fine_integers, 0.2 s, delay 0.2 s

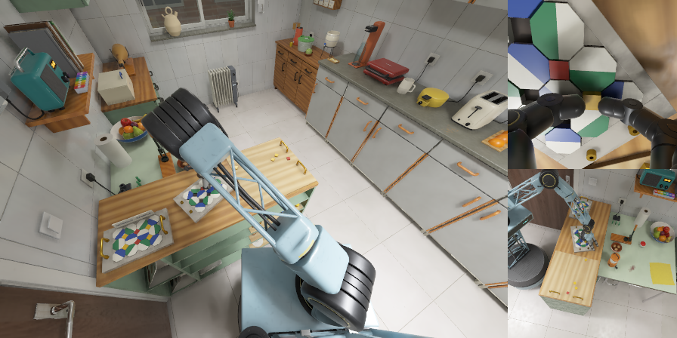R 613 434 36, 0 0 -100, 100 2 0, 13, tips 0 -20 158, 30 116 164, 0 17 160, -30 114 166. Base. Camera 15 201 908, 62 -3 -79, -4 -100 0
61286,43419,3601,-21999,-22418,-73,1340,0,-2017,15802,3034,11581,16420,0,1653,16032,-3034,11399,16595,0,0,0

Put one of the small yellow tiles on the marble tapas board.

61293,43448,3275,-21998,-22421,-76,1356,0,-2126,15787,3034,11599,16406,0,1749,16031,-3034,11537,16441,7,3,-1
